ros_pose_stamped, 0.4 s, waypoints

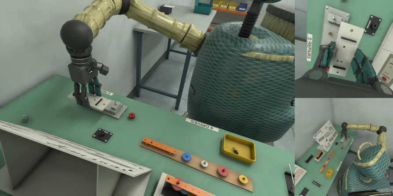R 658 119 907, 1 0 -100, 49 87 1, 57. Camera 514 632 1329, -11 -76 -64, -99 10 6
pose: {position: {x: 0.6577, y: 0.1187, z: 0.9066}, orientation: {x: 0.254, y: 0.967, z: 0.003, w: 0.005}}
gripper: {position: 0.0573}

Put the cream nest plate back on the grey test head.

pose: {position: {x: 0.6186, y: 0.0814, z: 0.8993}, orientation: {x: 0.254, y: 0.967, z: 0.000, w: 0.001}}
gripper: {position: 0.0475}
